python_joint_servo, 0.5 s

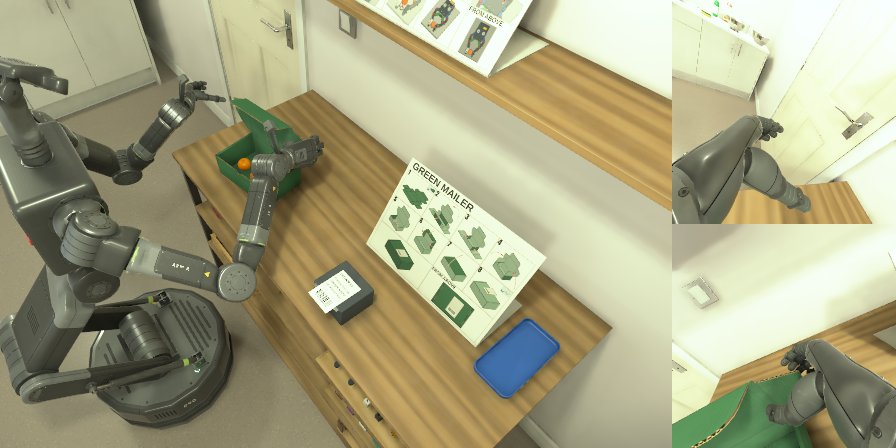R joints 56 36 -38 98 41 -53 90, 644 -123 1019, 36 79 -49, 91 -42 0, 63, tips 15 8 124, 21 85 125, 4 86 125, -12 86 122, -28 88 109. L joints 33 13 -20 117 -40 -97 118, 560 287 997, 91 8 -41, 9 -100 0, 96, tips 18 12 123, 21 -106 124, 4 -106 125, -12 -107 122, -28 -104 102. Torso joints 252. Base. Camera 98 -1038 1932, 38 51 -78, 80 -60 0
right.servo_j([0.976, 0.628, -0.665, 1.718, 0.721, -0.920, 1.567])
right.gripper.move(0.063)
right.move_thumb(0.015, 0.008, 0.124)
right.move_index(0.021, 0.085, 0.125)
right.move_middle(0.004, 0.086, 0.125)
right.move_ring(-0.012, 0.086, 0.122)
right.move_little(-0.028, 0.088, 0.109)
left.servo_j([0.569, 0.220, -0.353, 2.047, -0.693, -1.699, 2.058])
left.gripper.move(0.096)
left.move_thumb(0.018, 0.012, 0.123)
left.move_index(0.021, -0.106, 0.124)
left.move_middle(0.004, -0.106, 0.125)
left.move_ring(-0.012, -0.107, 0.122)
left.move_little(-0.028, -0.104, 0.102)
torso.move(0.252)
base.move(0.000, 0.000, 0.000)

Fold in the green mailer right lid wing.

right.servo_j([0.942, 0.667, -0.652, 1.737, 0.772, -0.873, 1.534])
right.gripper.move(0.047)
right.move_thumb(0.015, 0.015, 0.124)
right.move_index(0.021, 0.076, 0.125)
right.move_middle(0.004, 0.077, 0.125)
right.move_ring(-0.012, 0.077, 0.122)
right.move_little(-0.028, 0.079, 0.109)
left.gripper.move(0.066)
left.move_thumb(0.015, -0.008, 0.125)
left.move_index(0.021, -0.089, 0.126)
left.move_middle(0.004, -0.087, 0.126)
left.move_ring(-0.012, -0.087, 0.122)
left.move_little(-0.028, -0.093, 0.108)
